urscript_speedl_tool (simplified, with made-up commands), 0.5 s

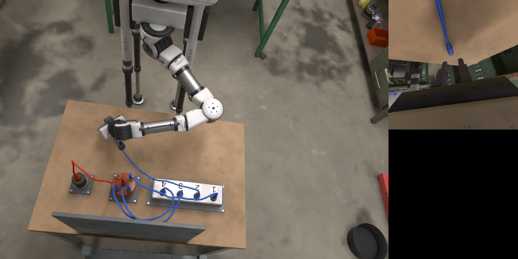R -207 1197 596, -44 75 50, -75 1 -67, 25. Base. Camera 1256, 14 88 44, 99 -16 0

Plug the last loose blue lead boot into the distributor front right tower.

speedl(in_tool([0.034, -0.006, 0.065, 0.06, -0.01, 0.07]), a=5)
rq_move(198)
set_base([0.000, 0.000, 0.000])
